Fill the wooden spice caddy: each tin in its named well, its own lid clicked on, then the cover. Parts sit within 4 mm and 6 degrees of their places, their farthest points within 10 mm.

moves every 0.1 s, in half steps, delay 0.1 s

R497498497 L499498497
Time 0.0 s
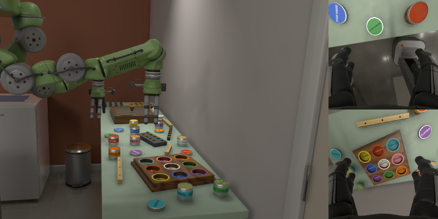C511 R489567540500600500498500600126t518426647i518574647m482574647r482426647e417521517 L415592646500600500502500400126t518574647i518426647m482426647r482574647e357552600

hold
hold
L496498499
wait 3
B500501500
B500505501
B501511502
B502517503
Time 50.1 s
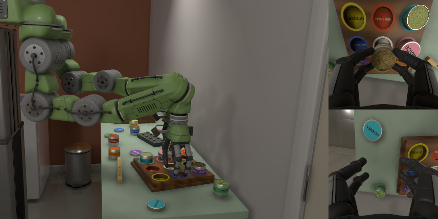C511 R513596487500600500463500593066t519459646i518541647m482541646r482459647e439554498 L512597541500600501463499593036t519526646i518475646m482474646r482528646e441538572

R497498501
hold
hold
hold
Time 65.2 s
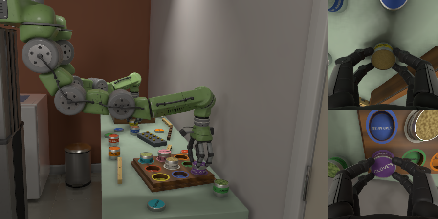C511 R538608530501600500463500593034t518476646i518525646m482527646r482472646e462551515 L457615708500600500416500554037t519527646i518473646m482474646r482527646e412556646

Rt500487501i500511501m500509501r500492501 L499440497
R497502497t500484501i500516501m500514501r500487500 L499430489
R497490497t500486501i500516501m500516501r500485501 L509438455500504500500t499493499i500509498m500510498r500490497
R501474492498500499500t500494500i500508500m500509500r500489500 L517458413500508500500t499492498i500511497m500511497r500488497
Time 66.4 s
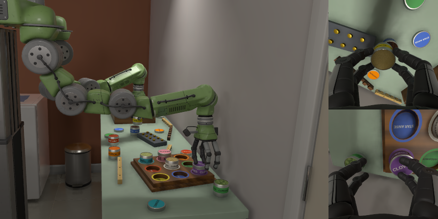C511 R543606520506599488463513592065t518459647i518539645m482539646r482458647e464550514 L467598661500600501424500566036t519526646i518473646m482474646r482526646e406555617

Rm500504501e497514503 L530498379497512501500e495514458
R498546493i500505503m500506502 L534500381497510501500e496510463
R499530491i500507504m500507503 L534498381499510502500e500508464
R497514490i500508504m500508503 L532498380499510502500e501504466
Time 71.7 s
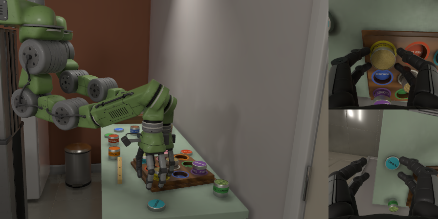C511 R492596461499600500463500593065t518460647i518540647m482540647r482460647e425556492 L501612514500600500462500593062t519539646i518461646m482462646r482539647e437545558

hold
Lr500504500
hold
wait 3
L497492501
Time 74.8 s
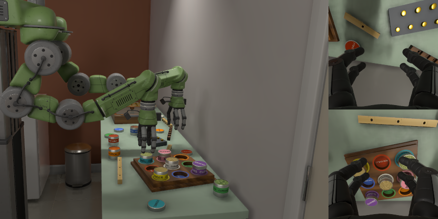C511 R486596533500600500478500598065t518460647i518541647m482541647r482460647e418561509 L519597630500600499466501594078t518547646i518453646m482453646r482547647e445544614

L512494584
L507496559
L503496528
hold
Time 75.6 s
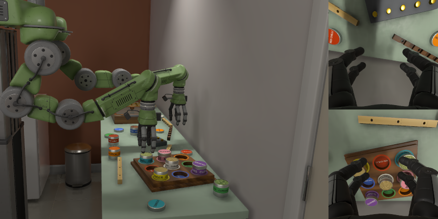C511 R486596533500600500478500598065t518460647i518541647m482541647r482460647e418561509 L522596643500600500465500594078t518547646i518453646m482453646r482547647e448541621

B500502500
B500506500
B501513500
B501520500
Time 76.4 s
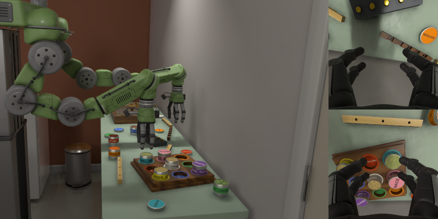C511 R483596549500600500478500598065t518460647i518541647m482541647r482460647e415561525 L519596659500600500465500594078t518547646i518453646m482453646r482547647e445541637

B503551500
B503556500
B504560500
B503563500
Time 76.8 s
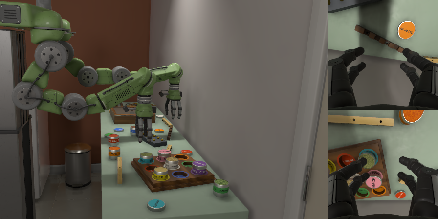C511 R480596571500600500478500598065t518460647i518541647m482541647r482460647e411561548 L516596681500600500465500594078t518547646i518453646m482453646r482547647e442541659

B504566501
B504568501
B504569500
B503570500
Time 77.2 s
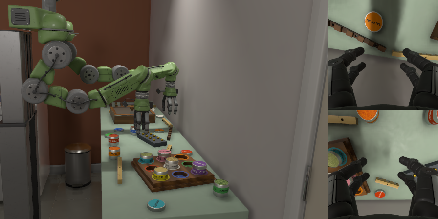C511 R475596599500600500478500598065t518460647i518541647m482541647r482460647e407561575 L511596710500600500465500594078t518547646i518453646m482453646r482547647e437541687

B504568500
B504567500
B504566500
B503563500
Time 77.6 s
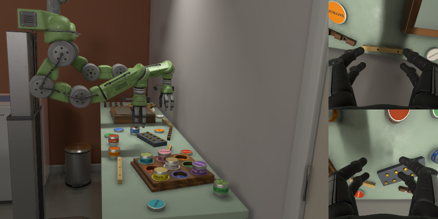C511 R470596627500600500478500598065t518460647i518541647m482541647r482460647e402561603 L506596737500600500465501594078t518547646i518453646m482453646r482547647e433541715

B503559500
B503555500
B503551500
B503545500
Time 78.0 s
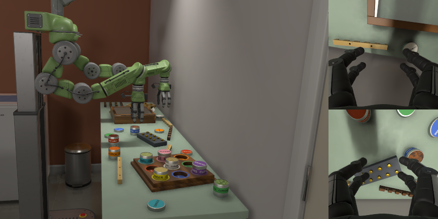C511 R467596650500600500478500598065t518460647i518541647m482541647r482460647e399561626 L502596761500600499465501594078t518547646i518453646m482453646r482547647e429541738

B502538500
B502533501
B502527500
B501519500
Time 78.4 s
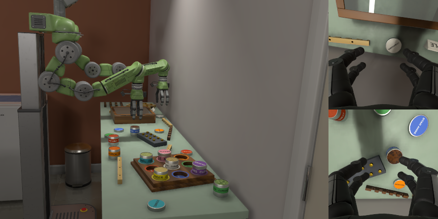C511 R464596665500600500478500598065t518460647i518541647m482541647r482460647e396561640 L500596775500600499465501594078t518547646i518453646m482453646r482547647e426541752

B500512500
hold
hold
hold
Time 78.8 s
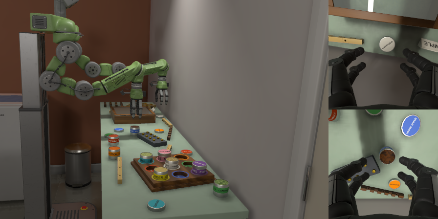C511 R464596667500600500478500598065t518460647i518541647m482541647r482460647e396561643 L500596778500600499465501594078t518547646i518453646m482453646r482547647e426541755

hold
hold
hold
hold
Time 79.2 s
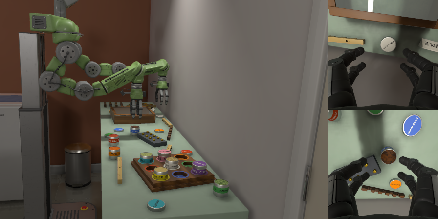C511 R464596667500600500478500598065t518460647i518541647m482541647r482460647e396561643 L500596777500600500465500594078t518547646i518453646m482453646r482547647e426541755

hold
hold
hold
R494530511t500505500i500495500m500495500r500505500 L494530506t500494500i500505500m500505500r500495500
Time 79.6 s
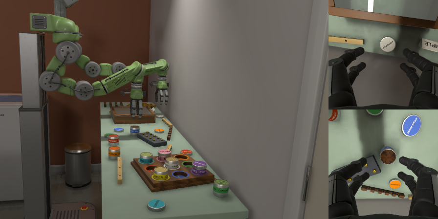C511 R464596667500600500478500598065t518460647i518541647m482541647r482460647e396561643 L500596777500600500465500594078t518547646i518453646m482453646r482547647e426541755

R490562522e495546503 L490562516e499512504
R491580520t500505500i500495500m500495500r500505500 L489584520t500495500i500505500m500505500r500495500
R496576511t500505500i500495500m500495500r500505500 L493582515t500495500i500505500m500505500r500495500
R497558503t500505500i500495500m500495500r500505500e491530497 L494580506t500495500i500505500m500505500r500495500
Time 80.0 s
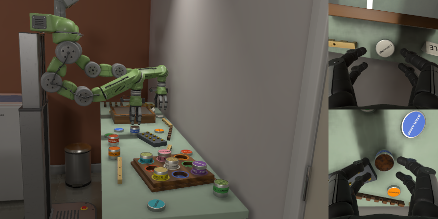C511 R463610671499600500478500598053t518466647i518535647m482535647r482465647e395571644 L498612781500600499465501594065t518540646i518459646m482458646r482541647e425545756

R497536497t500505500i500495500m500495500r500505500 L496568501t500495500i500505500m500505500r500495500
R497516497t500505500i500494500m500495500r500505500 L497548497t500495500i500505500m500505500r500495500
Rt500505500i500494500m500494500r500505500 L497528497t500496500i500505500m500505500r500495500
Rt500505500i500494500m500494500r500505500e504498501 L498510499t500496500i500505500m500505500r500495500e503516499
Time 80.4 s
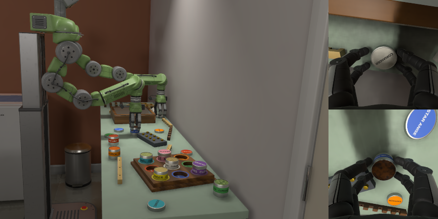C511 R463615671500600500478500598040t518472647i518528647m482529647r482471647e393573643 L498623781500600500465500594053t518534646i518465646m482464646r482535647e426548757

R498498499t500505500i500494500m500499500r500505500 Lt500496500i500505500m500505500r500495500
Rt500502499i500496499m500496499r500503499 Lt500496500i500505500m500505500r500495500
Rt500505498i500491497m500490497r500508498 Lt500496500i500505500m500505500r500495500
Rt500507497i500489496m500488496r500510497 Lt501500500i500501500m500501500r500499500
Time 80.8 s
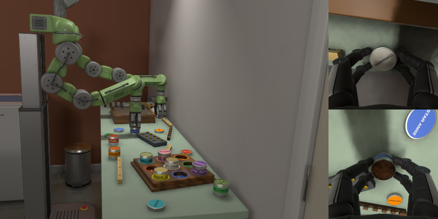C511 R463615671500600500478500598037t518474647i518526647m482528647r482472647e393573643 L498623781500600500465500594045t518530646i518469647m482468647r482532647e425550757

Rt500507498i500490497m500489497 L497498497t500497499i500506499m500506499r500494499
Ri500491498m500491498 Lt500493498i500511497m500511497r500488497
Lt500490498i500513497m500514497r500485497
Lt500491498
hold
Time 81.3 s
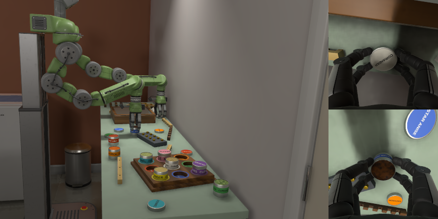C511 R463615671500600500478500598036t518474646i518526647m482527646r482473646e393573643 L498623781500600500465500594042t519529646i518471646m482470646r482531646e425551757

L496496501
L494496500
hold
L496498499
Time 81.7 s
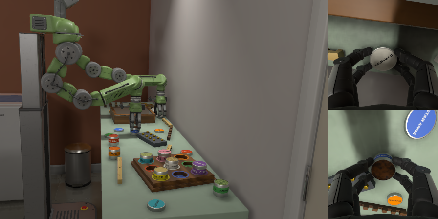C511 R463615671500600500478500598036t518474646i518526647m482527646r482473646e393573643 L498623781500600500465500594042t519529646i518471646m482470646r482531646e425551757

hold
hold
R498482499i500490497m500490497r500511497 L496496499e504482499
R498464499 L496492499e506484500
R498442499t500507498m500489497 L498480499
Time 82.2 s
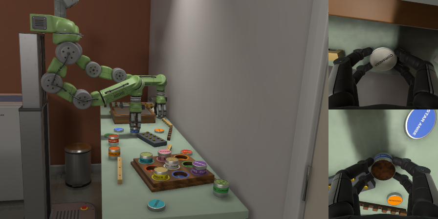C511 R463613671500600500478500598036t518474646i518526646m482527646r482473646e394570643 L498623781500600500465500594042t519529646i518471646m482470646r482531646e425549757

R501434492t500508498i500489497r500512497 L496470499
R519438462t500509498i500488497m500487497r500513497 L498444499
R538456426i500487497r500514497 L495430490
R549472405i500487496r500514496 L494432456502500501500
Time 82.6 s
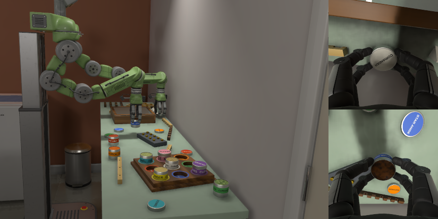C511 R465601666500600500478500598035t519474646i518526646m482527646r482473646e396562642 L498615781500600500465500594042t519529646i518471646m482470646r482531646e424547756

R554480398 L488446416
R556484398 L485462394
R554484398499500497500 L483470389
R552484402 L483480387499498502500
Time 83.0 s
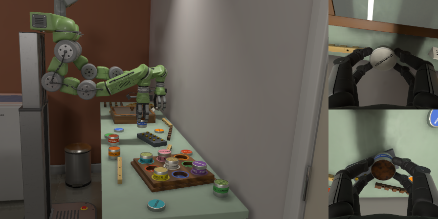C511 R477597646499600501478499598035t519475646i518526646m482527646r482473646e405558638 L496605765501600501465499594042t519529646i518471646m482470646r482531646e420549746

R552484402 L483486387
R554484402 L485492387
R553484406 L486492385
R543486424 L486490385
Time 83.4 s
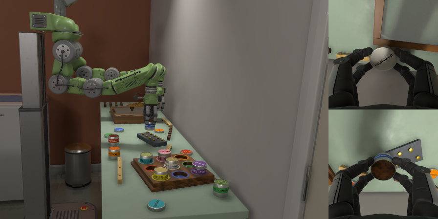C511 R488594625500600501478499598035t519475646i518525646m482527646r482473646e416553632 L493602742500600501464499593042t519529646i518471646m482470646r482531646e416549735

R529490446 L483490387
R511494474 L482490390497498501500
L482488390
R497498503 L482488392
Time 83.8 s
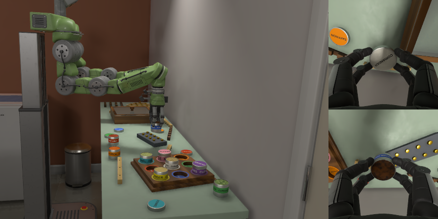C511 R494593615500600500478500598035t519475646i518525646m482527646r482473646e420552629 L491600718500600501463499593042t519529646i518471646m482470646r482531646e414548725

L485488389e500492449
L487490390500500500500e507490449
L485490389e507484448
L485488389e507478448
